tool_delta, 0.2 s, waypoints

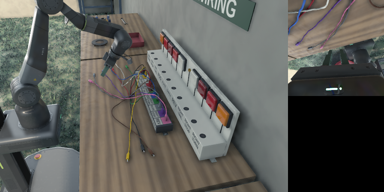R -219 611 1083, -53 85 3, -8 -1 -100, 24. Base. Camera 1520, 0 58 82, 100 0 0

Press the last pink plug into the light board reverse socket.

R479468531516484519500
